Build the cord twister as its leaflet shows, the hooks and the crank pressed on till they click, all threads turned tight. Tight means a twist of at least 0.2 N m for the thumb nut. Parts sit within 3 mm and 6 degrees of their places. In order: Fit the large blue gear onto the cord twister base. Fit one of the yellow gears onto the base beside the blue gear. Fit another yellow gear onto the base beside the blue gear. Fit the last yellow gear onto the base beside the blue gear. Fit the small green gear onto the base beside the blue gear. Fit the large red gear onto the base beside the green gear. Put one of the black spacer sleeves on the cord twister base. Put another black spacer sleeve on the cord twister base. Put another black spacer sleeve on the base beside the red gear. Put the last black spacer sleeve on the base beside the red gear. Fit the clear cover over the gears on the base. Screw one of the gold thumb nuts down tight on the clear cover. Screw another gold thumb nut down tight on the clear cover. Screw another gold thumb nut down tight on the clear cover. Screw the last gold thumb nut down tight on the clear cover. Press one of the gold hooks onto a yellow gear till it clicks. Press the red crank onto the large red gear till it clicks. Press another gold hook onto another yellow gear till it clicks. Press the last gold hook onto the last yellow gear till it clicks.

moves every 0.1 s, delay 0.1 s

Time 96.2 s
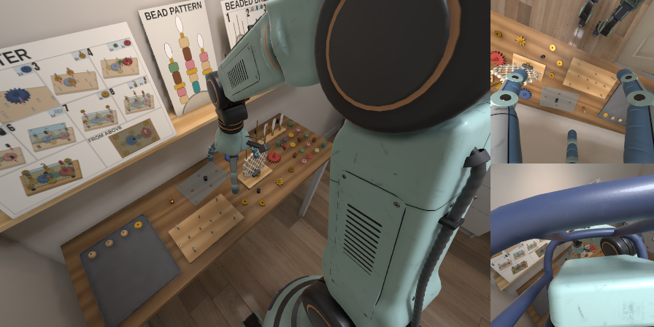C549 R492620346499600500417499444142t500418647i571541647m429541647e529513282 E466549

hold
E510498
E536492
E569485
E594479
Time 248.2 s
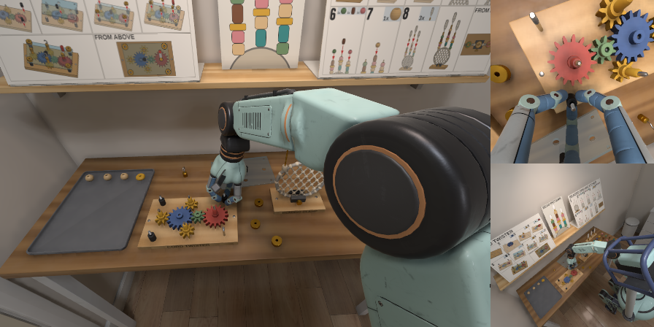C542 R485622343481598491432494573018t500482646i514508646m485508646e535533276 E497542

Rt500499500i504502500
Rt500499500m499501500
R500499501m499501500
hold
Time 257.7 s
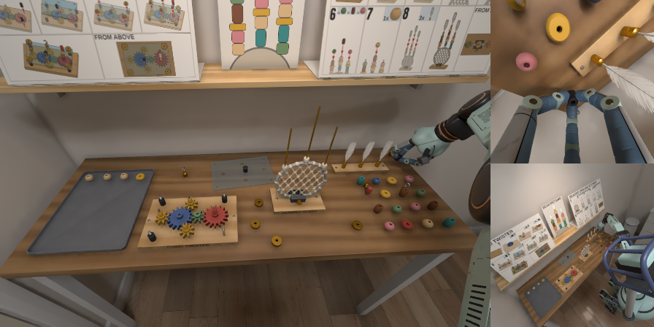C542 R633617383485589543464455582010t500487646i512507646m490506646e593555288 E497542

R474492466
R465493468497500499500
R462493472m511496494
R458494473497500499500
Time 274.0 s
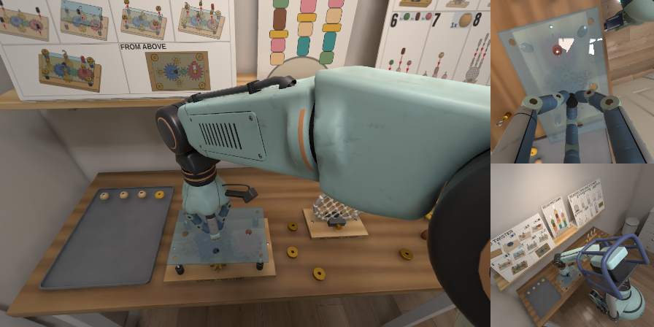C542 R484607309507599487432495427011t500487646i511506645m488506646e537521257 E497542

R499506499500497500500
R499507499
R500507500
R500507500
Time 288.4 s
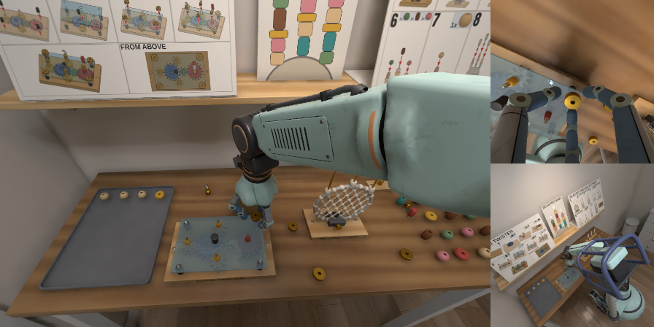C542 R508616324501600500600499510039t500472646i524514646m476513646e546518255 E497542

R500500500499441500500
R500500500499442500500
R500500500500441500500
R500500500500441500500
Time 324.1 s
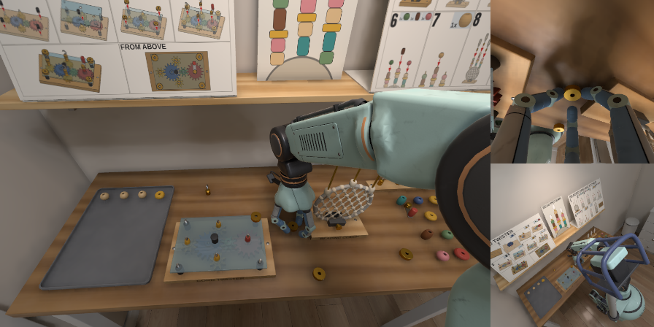C542 R534626321514597478599487506028t500476646i519512646m482510646e547522263 E497542

Rt500507497i489493495m508495496
Rt500509497m507496497
Rt500509497i495492497
Ri496490497
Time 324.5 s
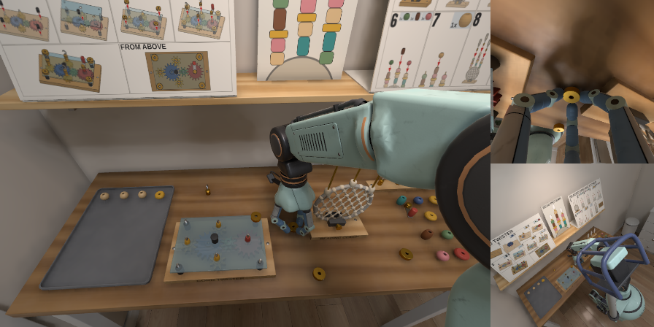C542 R534626321514597478599487506019t500477646i514512645m490506642e547522263 E497542

Rm501500500
hold
hold
Ri495489497
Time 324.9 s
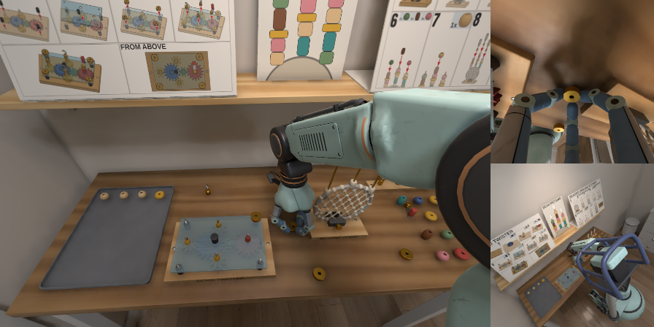C542 R534626321514597478599487506019t500478646i515512646m491506642e547522263 E497542

hold
Ri495488496
hold
hold
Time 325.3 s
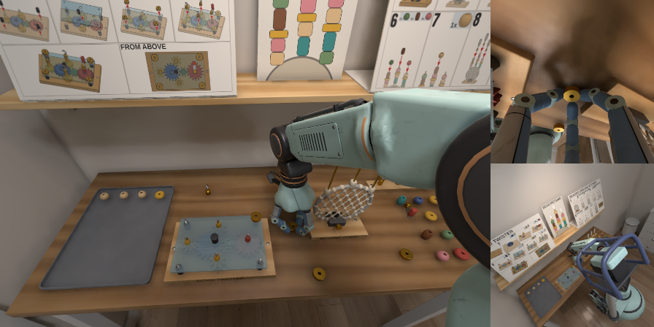C542 R534626321514597478599487506019t500478646i516511646m491506642e547522263 E497542

hold
R500498500
R500491500
R500485500
R500487500
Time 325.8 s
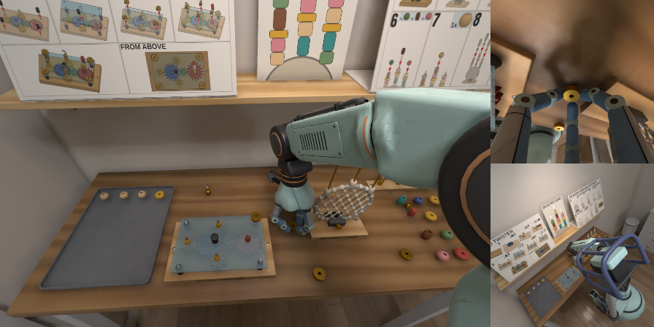C542 R534625321514597478599487506019t500477646i516511646m491506642e547522263 E497542

R500493500
R500497500
hold
hold
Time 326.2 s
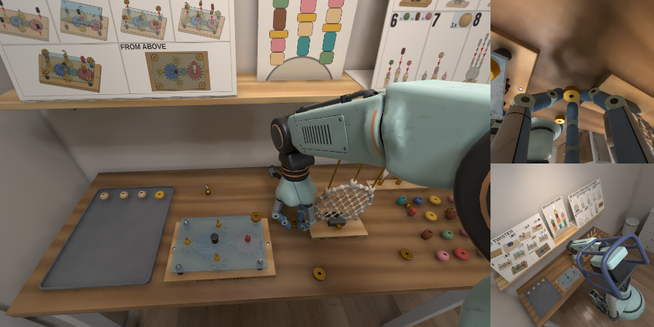C542 R534621321514597478599487506019t500477646i516511646m491506642e547521261 E497542

hold
R495496496i495488495
R490491490500499500500
R484485482
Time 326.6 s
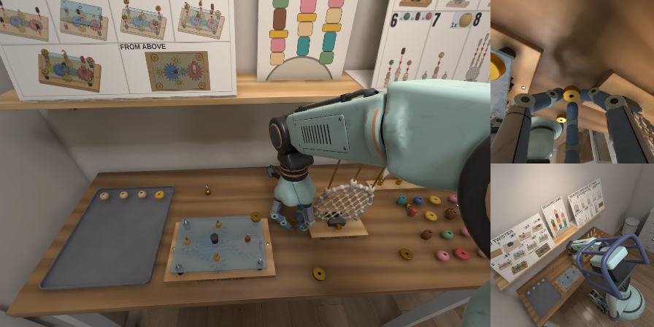C542 R532619319514597478599487507020t500477646i517510646m491506642e547520259 E497542

R479481476499499499500
R473477470
R468477465498501499500
R467482464
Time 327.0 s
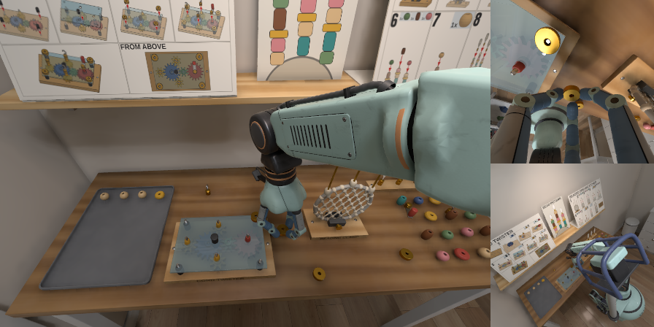C542 R523611309516596478599486508020t500477646i518510647m491506642e548517252 E497542

R469490467497501500500
R477500474497501500500
R485509484
R493510493
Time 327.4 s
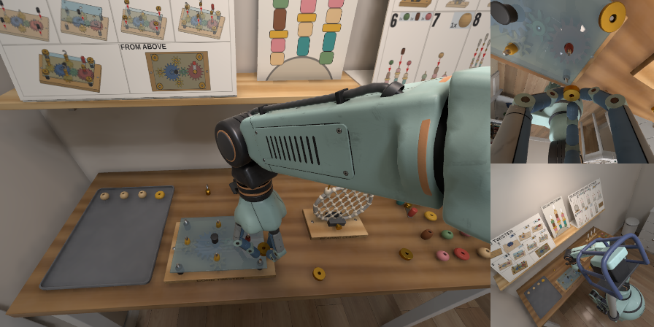C542 R511609295517595475599485507020t500477646i518510647m491506642e548516248 E497542

R498506498499500500500
R500503500
hold
hold
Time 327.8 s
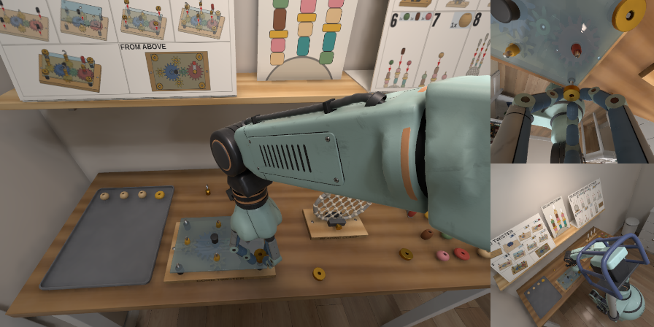C542 R510611295517595474599485507020t500477646i518510647m491506642e548516248 E497542

R500500500
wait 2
R500503498502500501500
R500505497503500501500
R501507498
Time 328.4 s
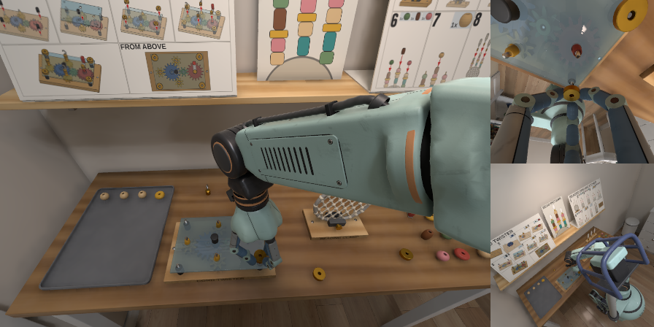C542 R510612294516596476599485507020t500477646i518510647m491506642e548515247 E497542

R500507500501500500500
R500506500
R500505499
R500504500
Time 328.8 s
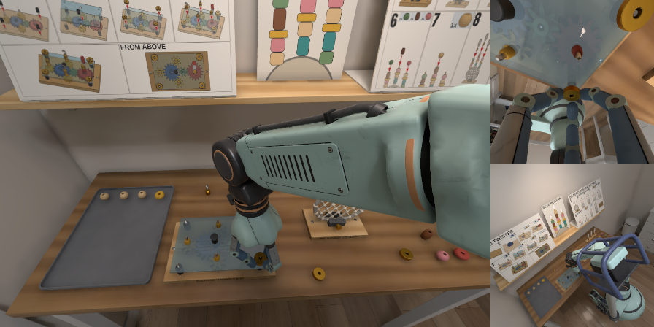C542 R510614294516596477599485507020t500478646i518511646m491506642e548516248 E497542

R499502500
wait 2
Rt500506498i493493497
Rt500502499i498497499
Rt500499500i501500500m499501500
Rt500496500i503501500m497502500
Rt500494500i505501500m495503500
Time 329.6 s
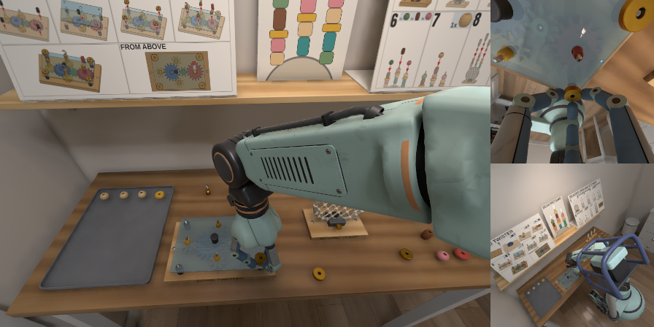C542 R510615294516596477599485507021t500478646i519513647m491506642e548516248 E497542

R500501500t500493501i506502500m489506503
Rt500496501m488506504
hold
R500500500501500501500i501500500m494503502
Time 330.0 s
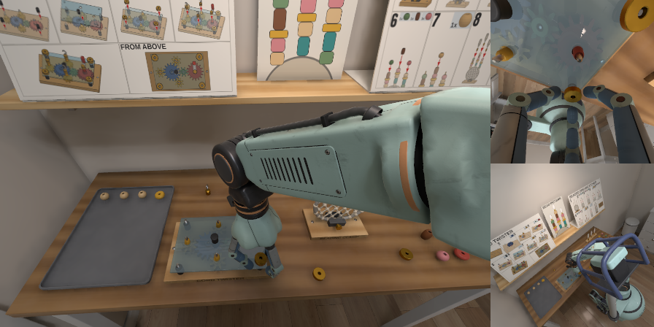C542 R510615294516596477599485507039t500471646i525515647m479512646e548516248 E497542

R499499501504500503500
R499499501508500506500m498501501
R499500501510500507500
R499500501510500507500m499501500
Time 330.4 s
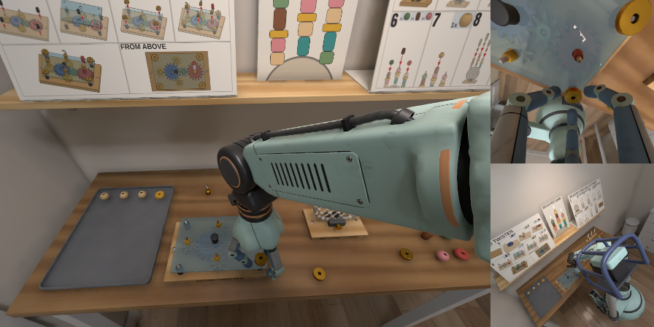C542 R510615295510598485599491506041t500471647i525514647m476514647e550515245 E497542

R498500502510500507500
R499500502510496507500
R500500501506476505500
R500500500501455502500
